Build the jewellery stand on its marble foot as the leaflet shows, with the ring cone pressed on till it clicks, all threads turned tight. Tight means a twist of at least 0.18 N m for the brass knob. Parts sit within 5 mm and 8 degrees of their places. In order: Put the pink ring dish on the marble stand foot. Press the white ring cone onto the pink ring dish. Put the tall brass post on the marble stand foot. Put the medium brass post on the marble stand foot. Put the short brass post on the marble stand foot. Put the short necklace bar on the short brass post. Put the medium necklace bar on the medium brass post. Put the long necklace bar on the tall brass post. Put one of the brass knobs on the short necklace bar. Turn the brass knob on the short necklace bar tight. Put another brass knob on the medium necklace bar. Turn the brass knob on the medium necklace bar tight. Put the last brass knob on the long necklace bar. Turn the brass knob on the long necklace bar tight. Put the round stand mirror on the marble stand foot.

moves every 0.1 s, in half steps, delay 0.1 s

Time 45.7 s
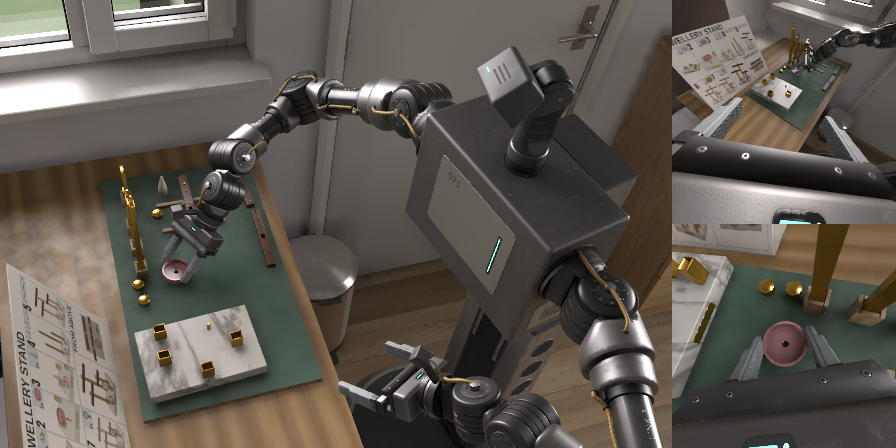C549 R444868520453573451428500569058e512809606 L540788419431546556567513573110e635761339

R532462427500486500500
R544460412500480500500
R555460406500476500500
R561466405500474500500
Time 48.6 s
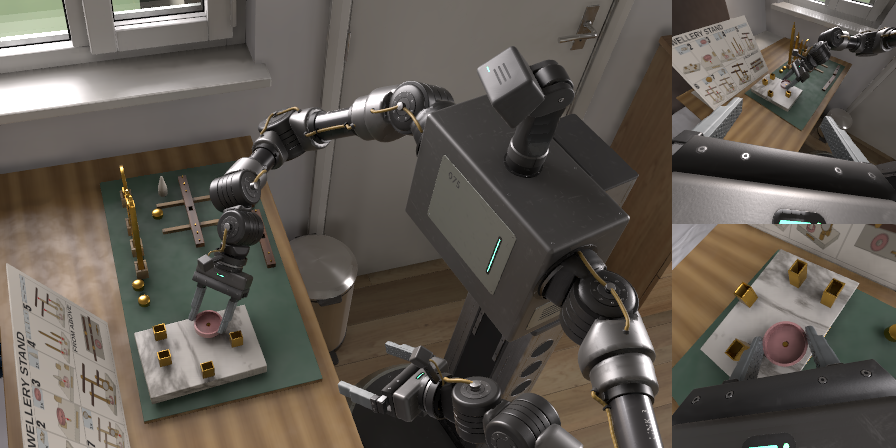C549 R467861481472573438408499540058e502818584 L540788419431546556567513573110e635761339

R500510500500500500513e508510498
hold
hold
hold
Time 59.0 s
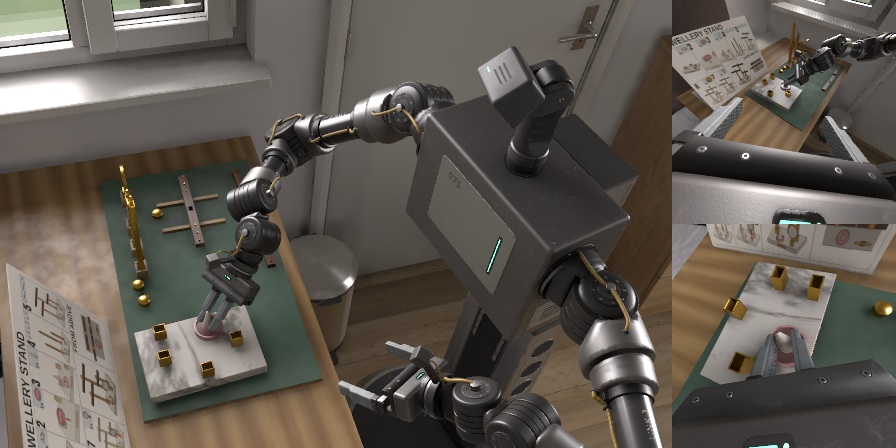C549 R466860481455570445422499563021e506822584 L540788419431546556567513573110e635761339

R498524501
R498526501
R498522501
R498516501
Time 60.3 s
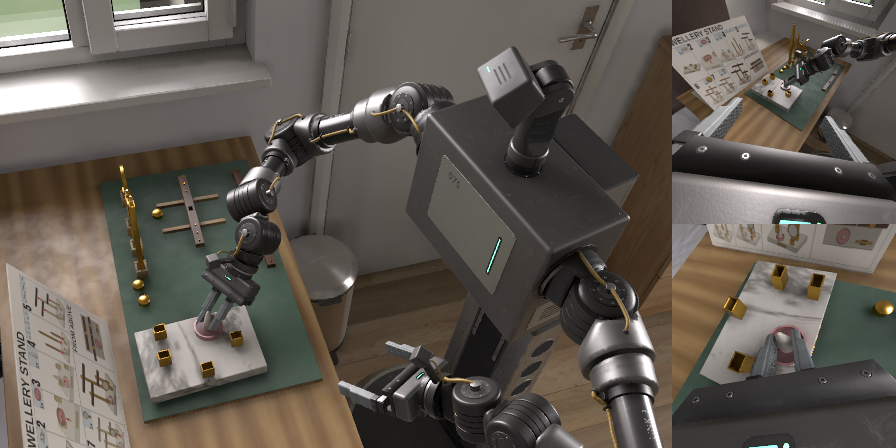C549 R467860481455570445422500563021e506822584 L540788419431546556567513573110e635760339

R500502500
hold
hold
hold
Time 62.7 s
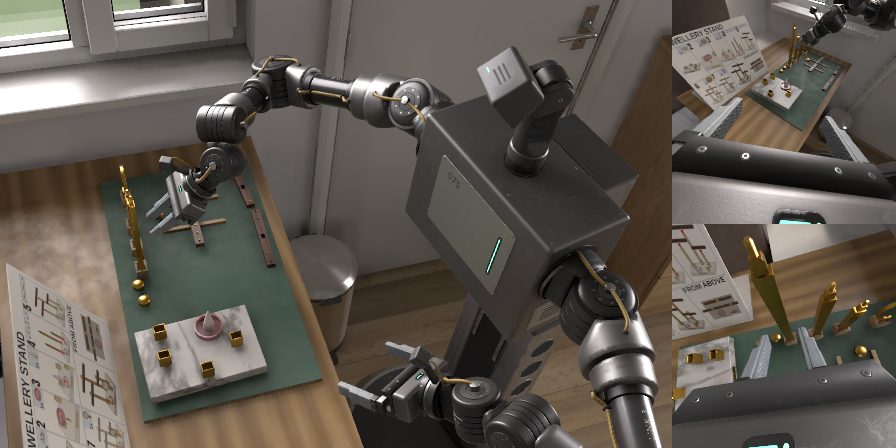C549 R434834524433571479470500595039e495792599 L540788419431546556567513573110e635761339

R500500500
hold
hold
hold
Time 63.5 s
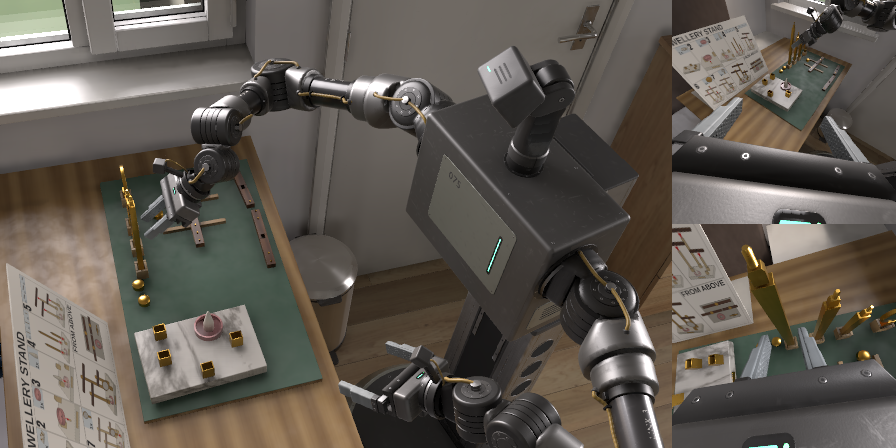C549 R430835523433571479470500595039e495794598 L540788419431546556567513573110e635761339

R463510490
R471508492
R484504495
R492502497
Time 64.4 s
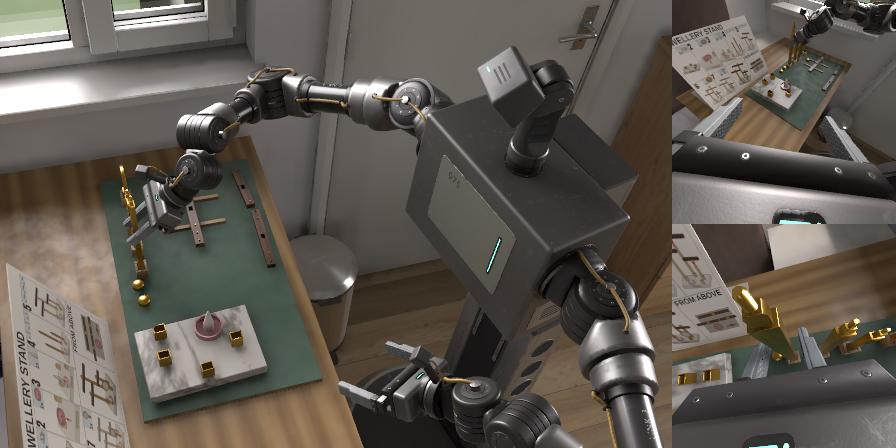C549 R423837520432570479469499595039e493796594 L540788419431546556567513573110e635761339

R502498499
hold
hold
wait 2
R500488500
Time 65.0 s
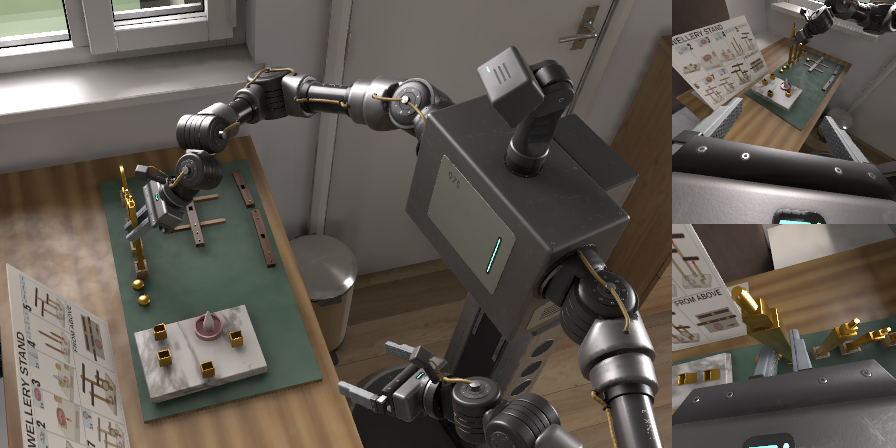C549 R423837520432571479469499595017e493796594 L540788419431546556567513573110e635761339

R500474500
R500456500
R503444496500498500500
R510444484500486500500
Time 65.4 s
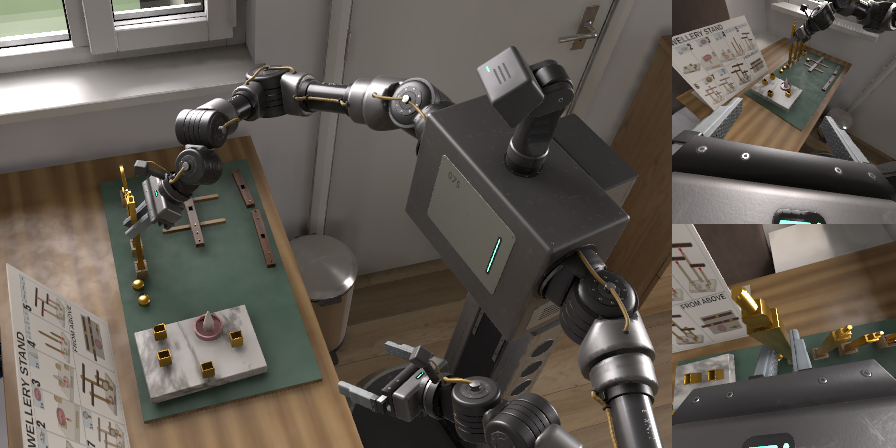C549 R423832520432570478469500595017e492794593 L540788419431546556567513573110e635761339

R519452467500474500500
R530468453500466500500
R535478446500462500500
R538486439500460500500
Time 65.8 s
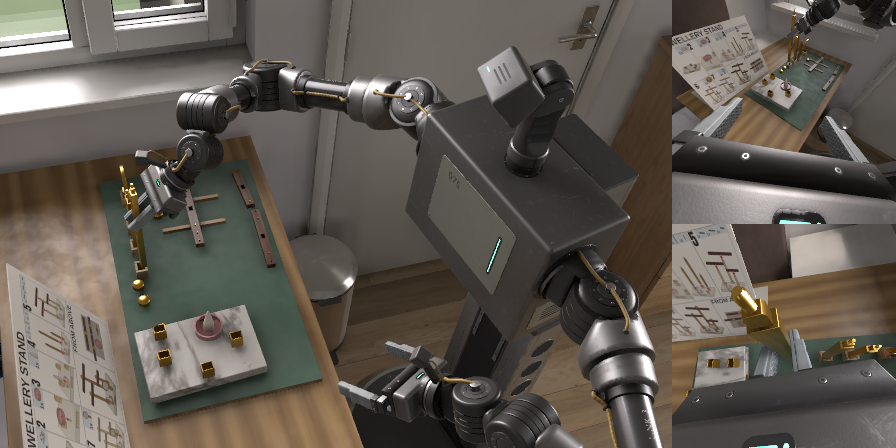C549 R426823514437570468455499589017e490790592 L540788419431546556567513573110e635761339

R541490436499460498500
R543492435499460498500
R544492437500460500500
R543492439500460500500
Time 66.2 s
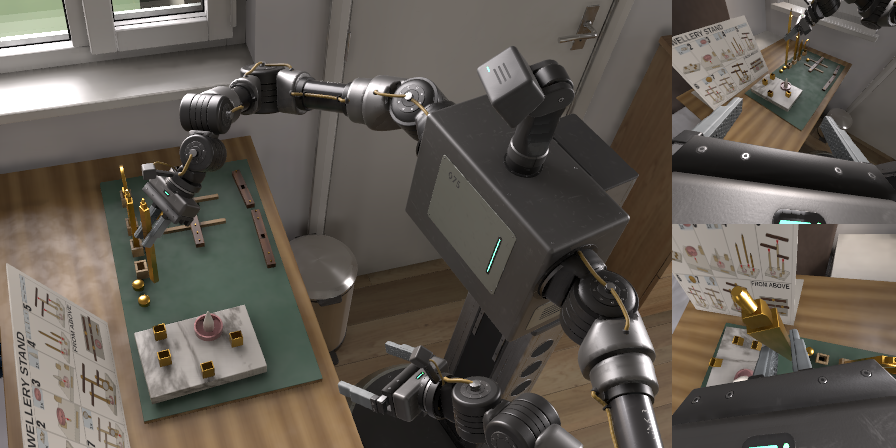C549 R435821501449571451431500572017e489791590 L540788419431546556567513573110e635761339

R543494439500460500500
R543494439500460500500
R543494439497460499500e486498469
R541492440497462499500e484488474
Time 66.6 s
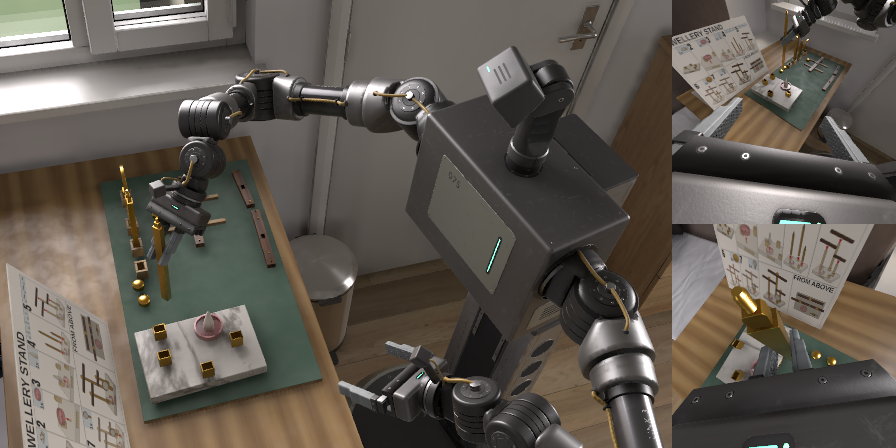C549 R444819488465571439413499549017e486792584 L540788419431546556567513573110e635761339

R544492441500462500500e482490466
R545492443500460500500e482496457
R545494443500460500500e481492456
R543494444500462500500e481482458
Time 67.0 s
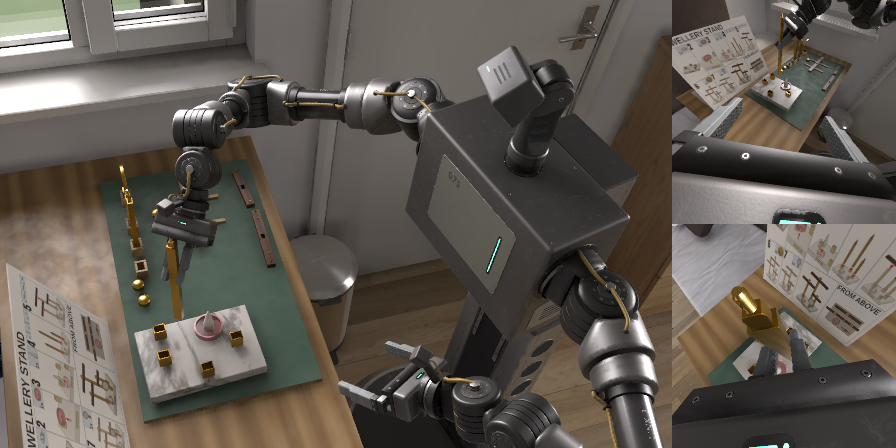C549 R453818476484571431403500523017e483790577 L540788419431546556567513573110e635760339

R543492444500462500500e480476456
R541494445500460500500
R542496447500460500500e483484446
R542498447499462498500e483476446
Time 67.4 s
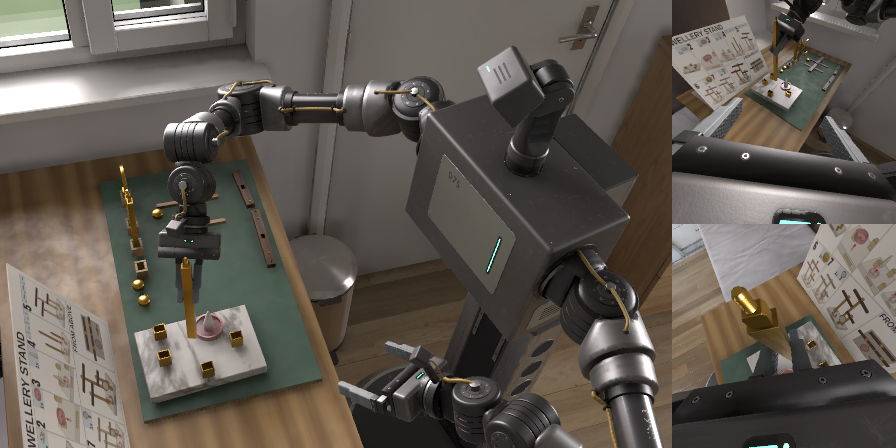C549 R462817464504571429400500494017e479786567 L540788419431546556567513573110e635760339

R539502453499464498500e484470452
R531512464500470500500e489474461
R520518478500478500500
R511516490500488500500
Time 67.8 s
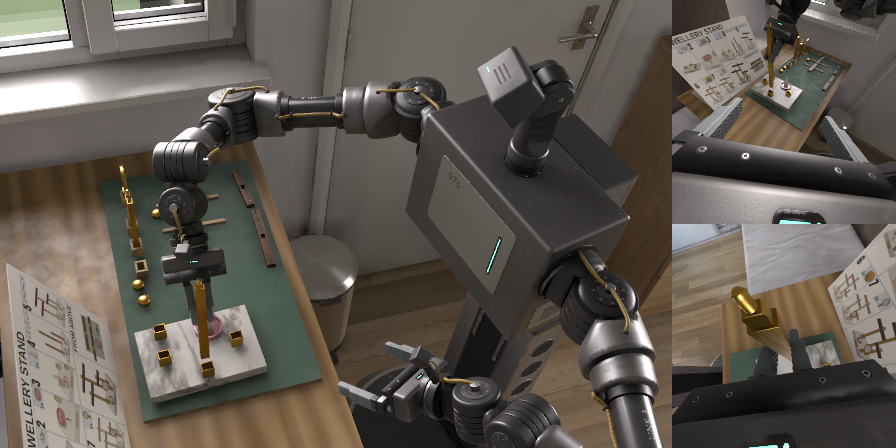C549 R470818454523570433405500469017e476781557 L540788419431546556567513573110e635760339

R504512498
R500508500
hold
hold
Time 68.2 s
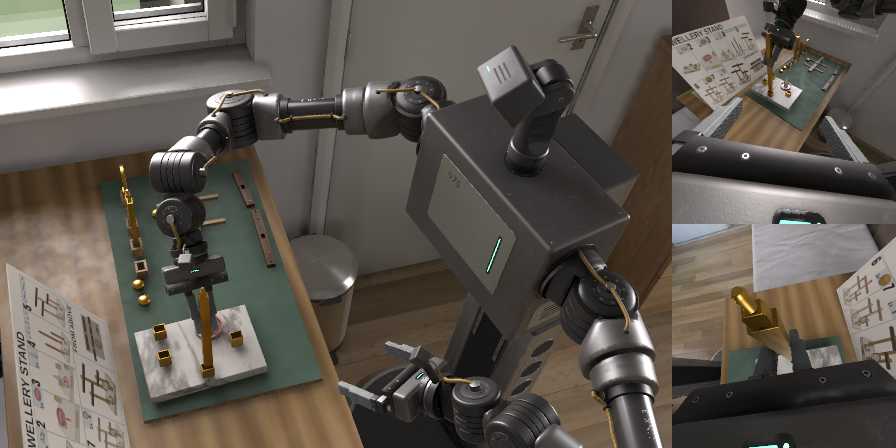C549 R471821453526570434407501464017e476782554 L540788419431546556567513573110e635760339

hold
R499502503
R499506503
R498506501498502501500
R500506500
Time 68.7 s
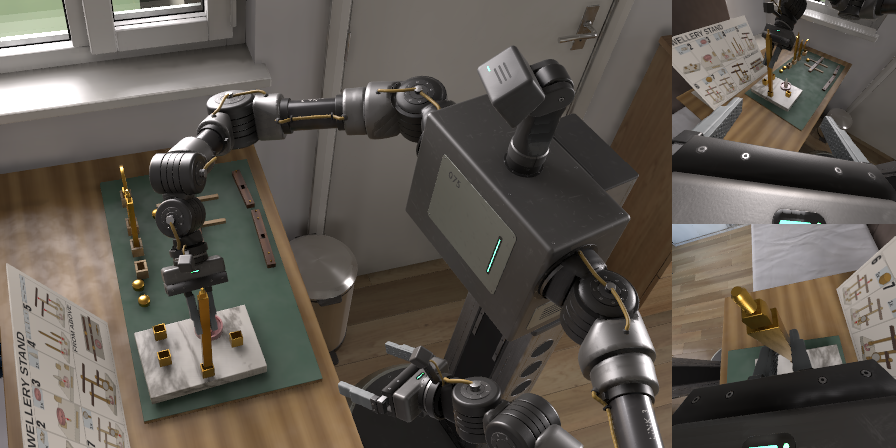C549 R471822453526570434407500464017e476782555 L540788419431546556567513573110e635760339

R500510500
R500512500
R500508500
hold
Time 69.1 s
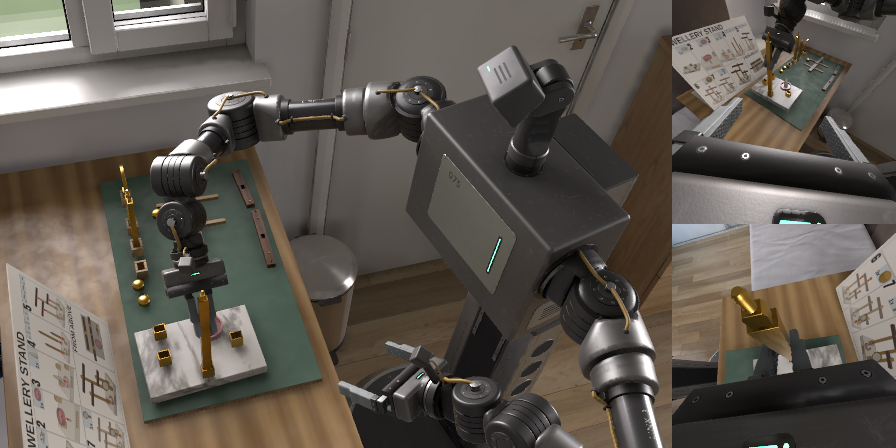C549 R471824453525570433407500464017e476784555 L540788419431546556567513573110e635760339

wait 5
R500498500
hold
hold
hold
R500512500
R500524500
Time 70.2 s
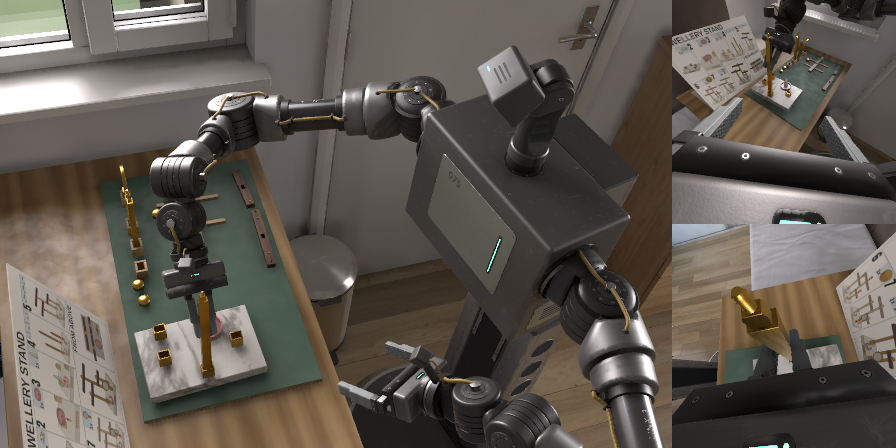C549 R471824453525570433407500464017e476784555 L540788419431546556567513573110e635760339

R500528500
R500524500
R500516500
R500508500501500502513
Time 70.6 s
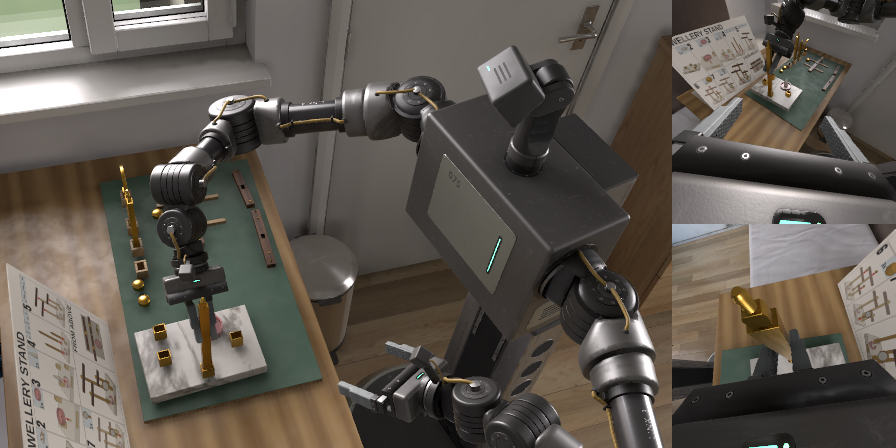C549 R471829453525570433407500464017e477786555 L540788419431546556567513573110e635760339

hold
hold
hold
hold
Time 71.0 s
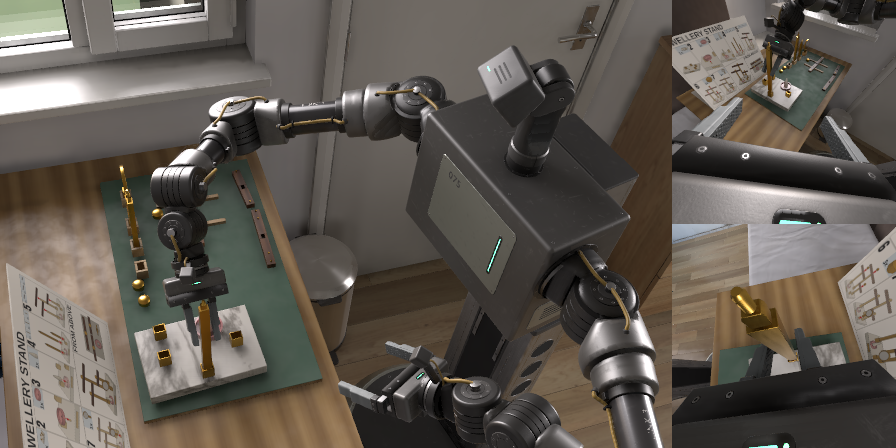C549 R471830452525570434407499464030e477787555 L540788419431546556567513573110e635760339

hold
R496496513
R491492525
R485488541
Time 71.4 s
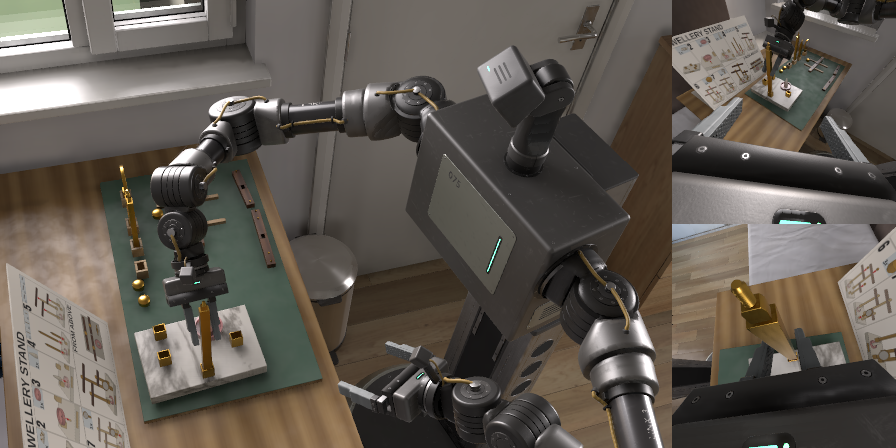C549 R471830453525571434407499464030e477787556 L540788419431546556567513573110e635760339

R480486553499502498500
R474488563499514498500
R471494569500526500500
R469502570500534500500
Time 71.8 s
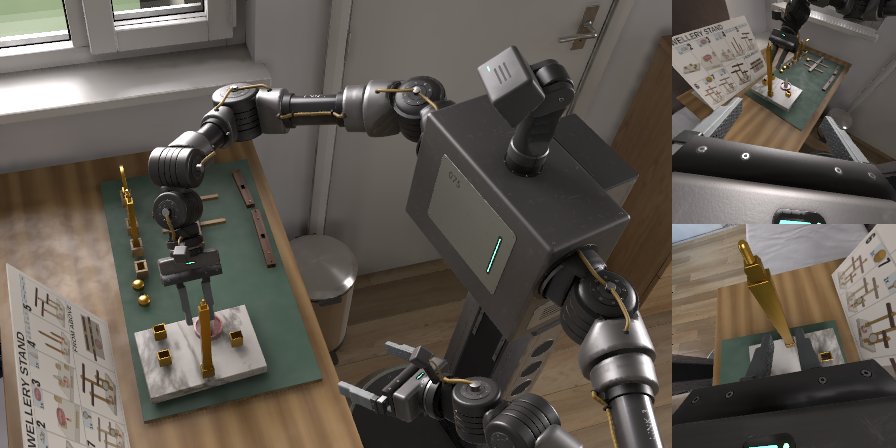C549 R466828464522570432405500468030e478785565 L540788419431546556567513573110e635760339

R470506568500538500500
R472510567500538500500
R472512564500538500500
R471512565500540500500
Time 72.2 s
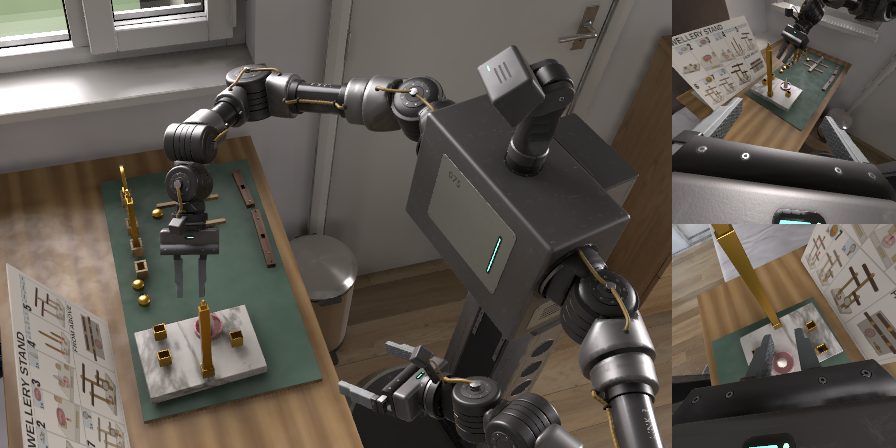C549 R460829478504570429400500494030e484786582 L540788419431546556567513573110e635760339

R472514567500540500500
R472512567500540500500
R472514567500538500500
R471514565498538501500
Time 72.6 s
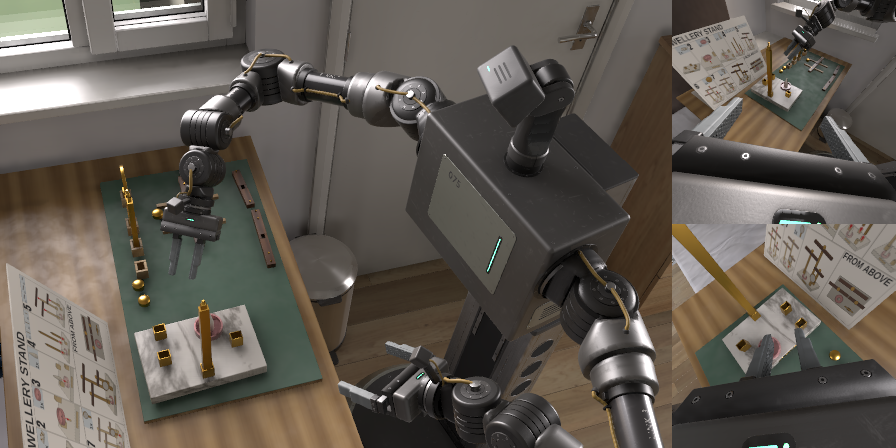C549 R454831492484570431403500523030e491786596 L540788419431546556567513573110e635760339

R472512564498540501508
R473512566500540500500
R474512568500538500500
R473514566500538500500
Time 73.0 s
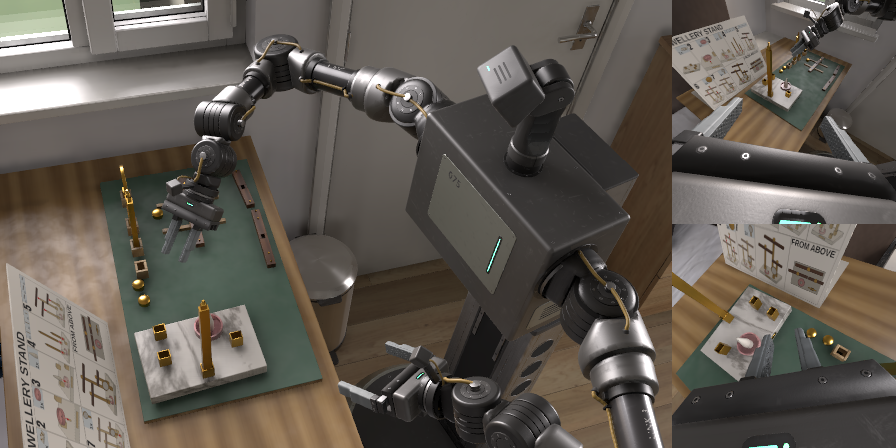C549 R448834506464570438413500550037e497784606 L540788419431546556567513573110e635760339

R473514566500540500500
R473512566500540500500
R475512565500538500500
R473512566500538500500
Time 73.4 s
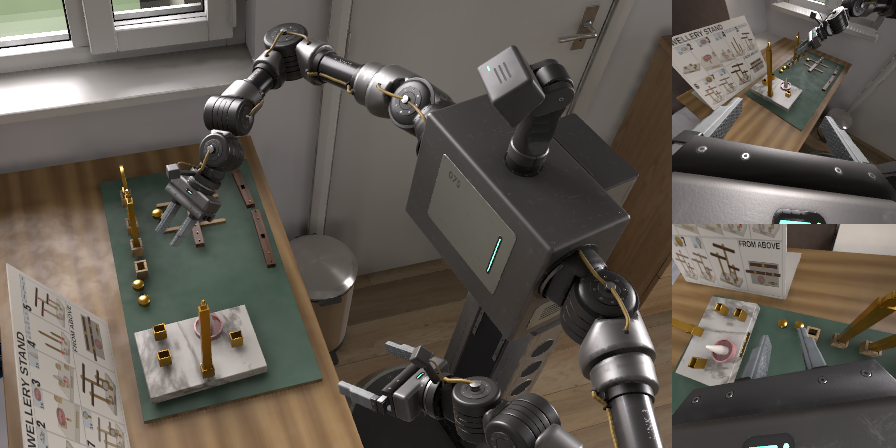C549 R442837520449570450431500572038e502781612 L540788419431546556567513573110e635760339

R472512568500540500500
R471514565500540500500
R470514556501536502500
R469514543501530502500
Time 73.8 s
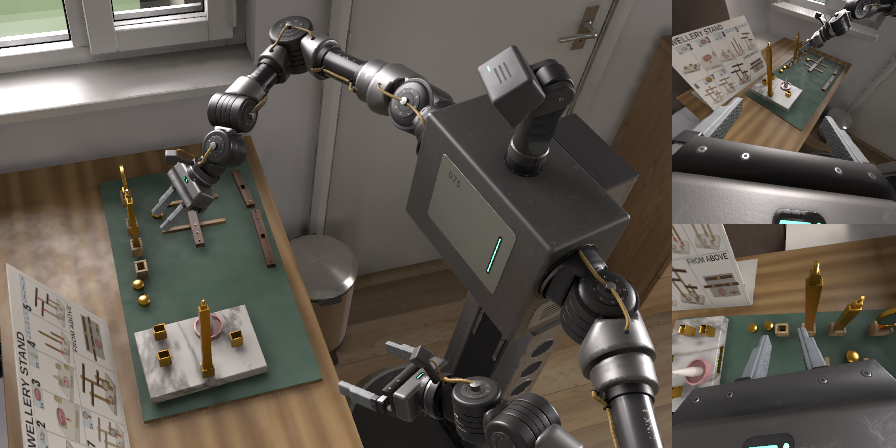C549 R436839534437570467454501589038e505779615 L540788419431546556567513573110e635760339

R469512527500522500500
R476508510500512500500
R484504499
hold
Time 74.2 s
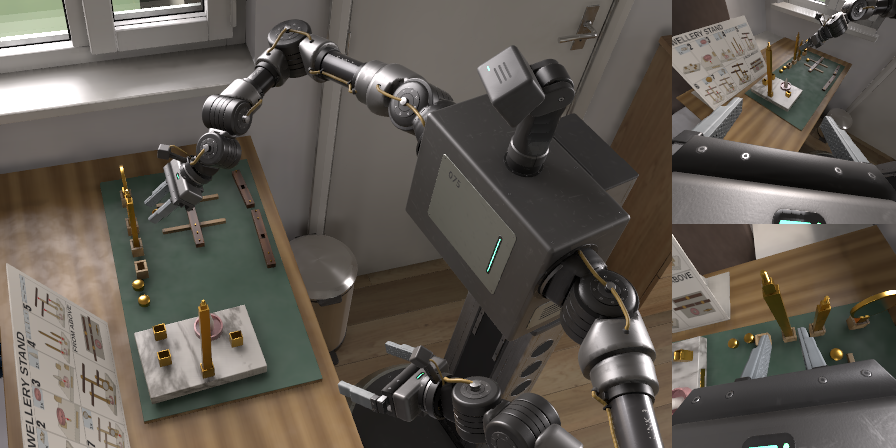C549 R430842540432570477469501595038e504781614 L540788419431546556567513573110e635760339

hold
R500500500
hold
hold
hold
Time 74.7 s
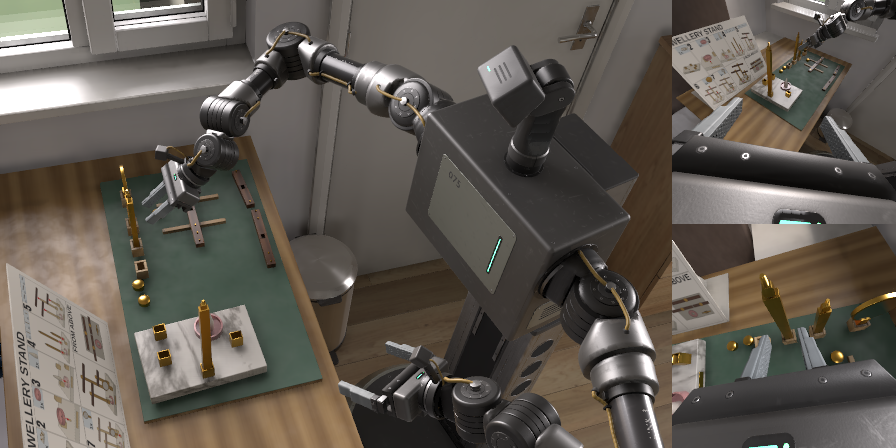C549 R429842540432570478469500595038e503782613 L540788419431546556567513573110e635760339

R488504495502500499500
R475508491
R464512487
R460514487
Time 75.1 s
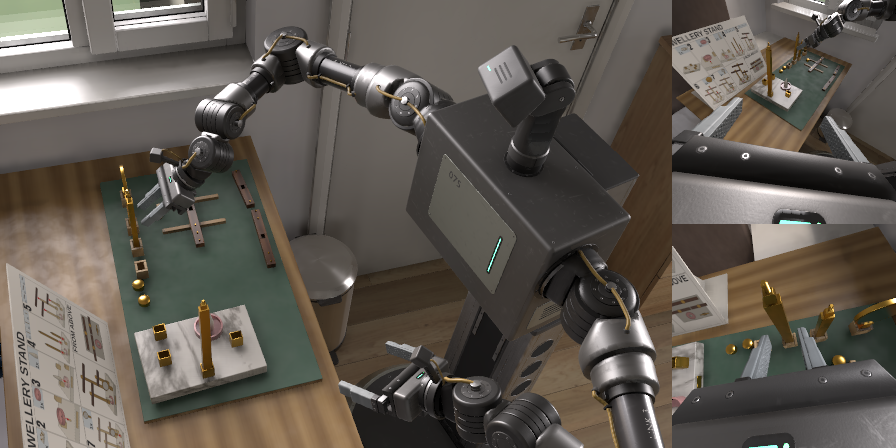C549 R426843538432570478469500595038e502783611 L540788419431546556567513573110e635760339

R464512487
R470508491
R482504496
R494502497
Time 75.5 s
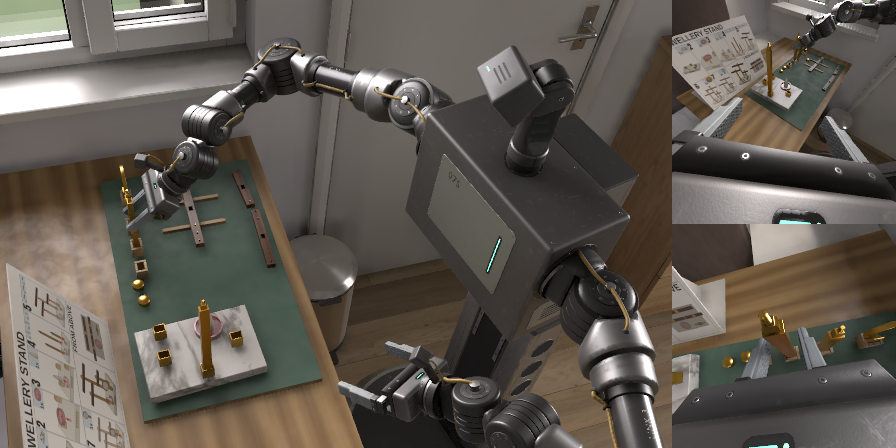C549 R418846536432570478469500595038e499787606 L540788419431546556567513573110e635760339

hold
R500500500
R500500500500500500462
hold
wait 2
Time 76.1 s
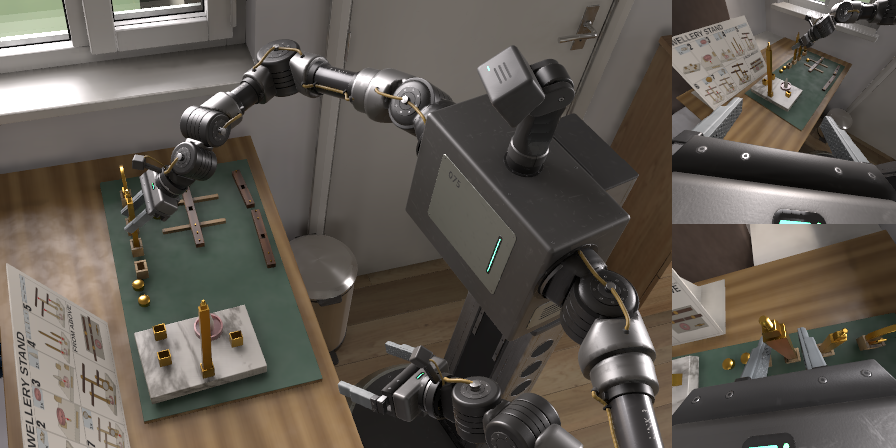C549 R418846536432570478469500595038e498788605 L540788419431546556567513573110e635760339

hold
hold
hold
hold
R501488502
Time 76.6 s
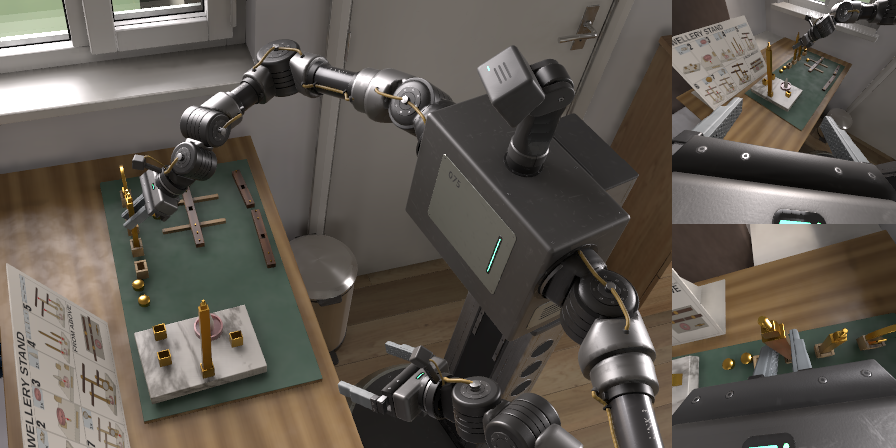C549 R418846536432570478469500595017e498788605 L540788419431546556567513573110e635760339

R501474502
R500456500
R503444496500498500500
R517442489502486499500
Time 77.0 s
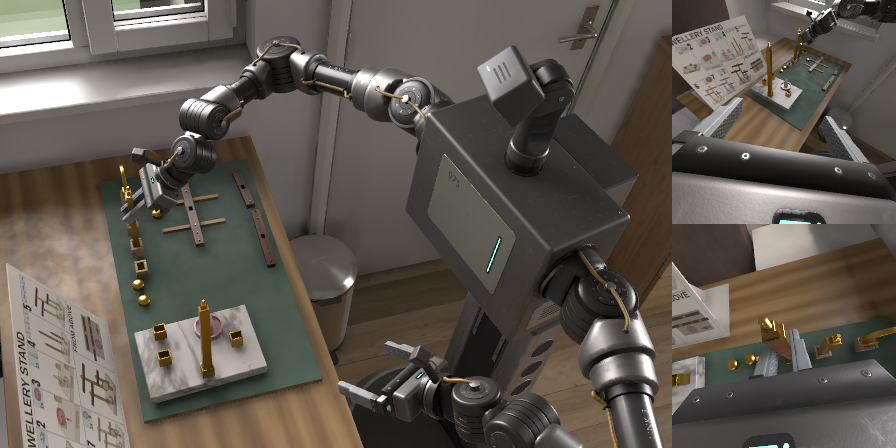C549 R418840536432570478469500595017e498786606 L540788419431546556567513573110e635760339

R535450480500474500500
R552466471500466500500
R566480461499462498500
R571490459499460498500
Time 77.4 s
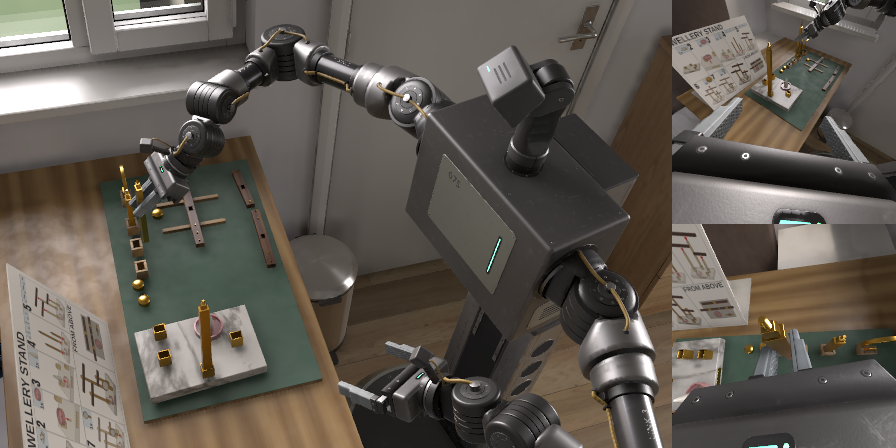C549 R426831531438570466451499587017e499780609 L540788419431546556567513573110e635760339

R571494459500460500500
R571494454500460500500
R568494449499460498500
R564494444499460498500e495492498
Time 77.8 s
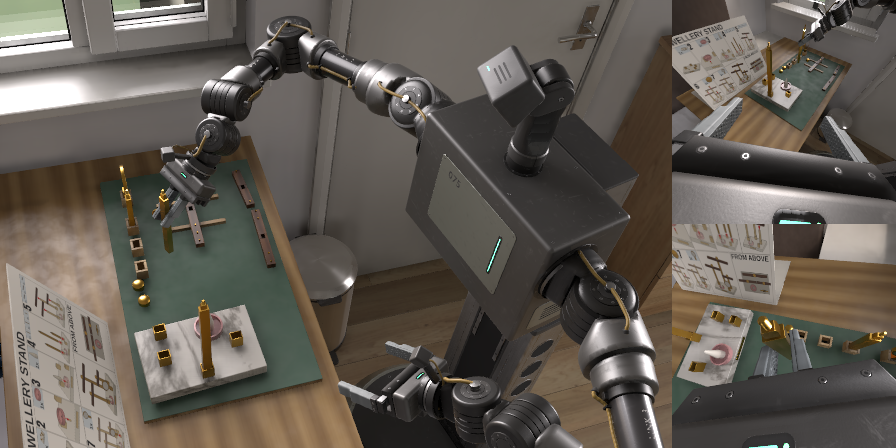C549 R441829522450571450429499570017e502778613 L540788419431546556567513573110e635760339

R560494442497460499500e491500491
R557494441498460501500
R557494441500460500500
R554492438500460500500
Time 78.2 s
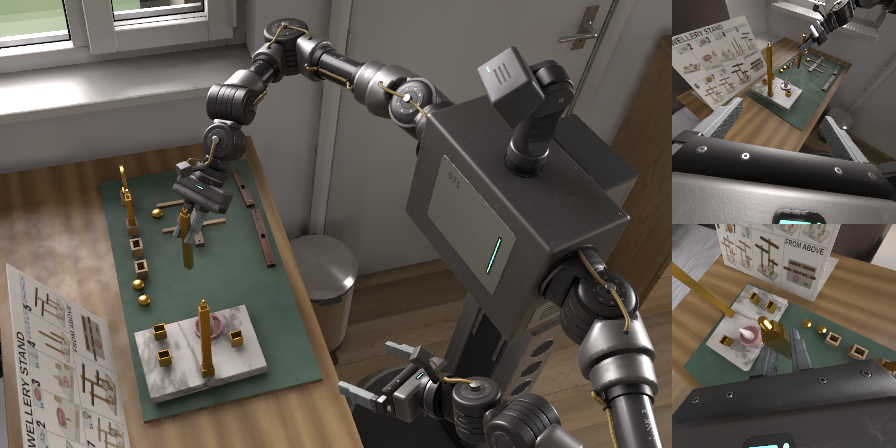C549 R454828510466570437412500547017e501778612 L540788419431546556567513573110e635761339

R553492437499460498500
R550494436499460498500
R547494435500462500500
R547494435500462500500
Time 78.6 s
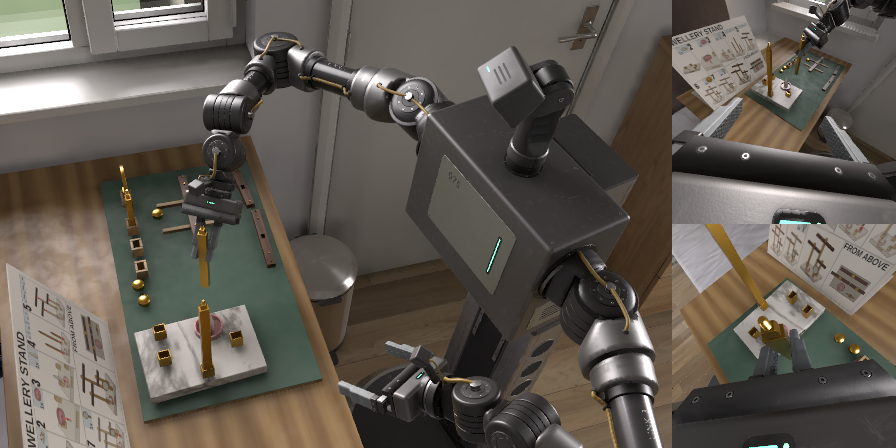C549 R465827497486570430402500519017e495782604 L540788419431546556567513573110e635761339

R549494434500460500500
R548494437500460500500
R548496437500460500500
R546500440500462500500
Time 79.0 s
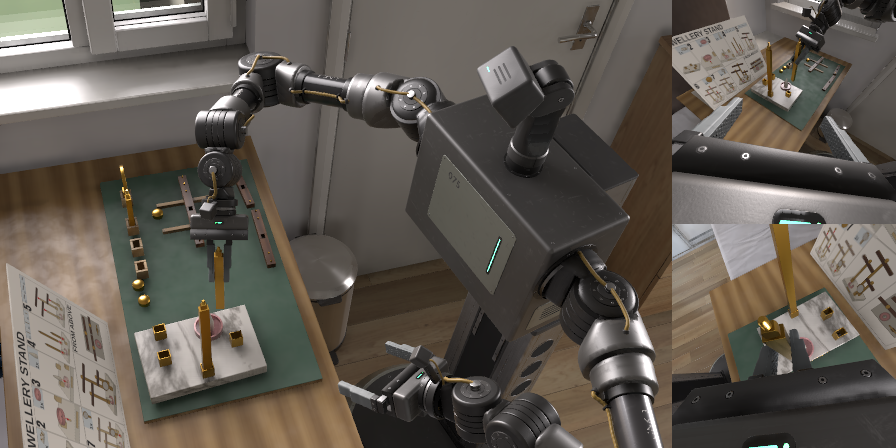C549 R475826483507570429400500491017e488786592 L540788419431546556567513573110e635761339

R544502441500464500500
R533510456500470500500
R522518473500478500500
R511516487
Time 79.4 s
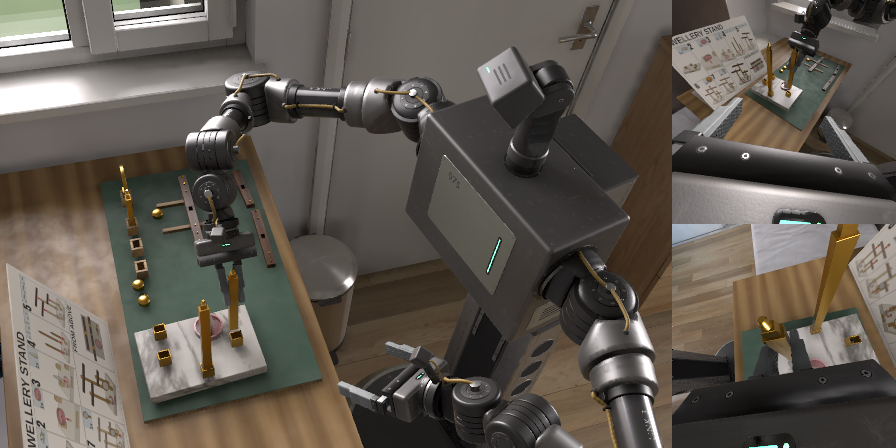C549 R483827472524570433406500467017e482788578 L540788418431546556567513573110e635761339

R505512497
R501506502500500500500
hold
hold
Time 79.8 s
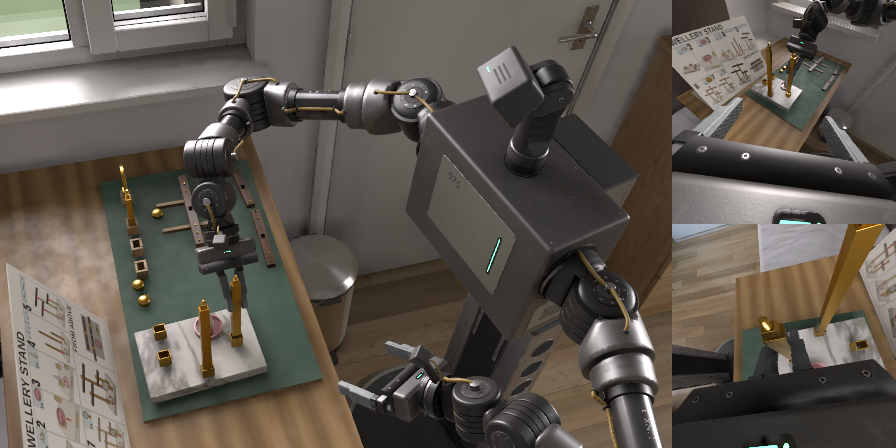C549 R484830472526570434407500464017e482790576 L540788419431546556567513573110e635761339

R500504500
R501508502
R501508502
R501508502
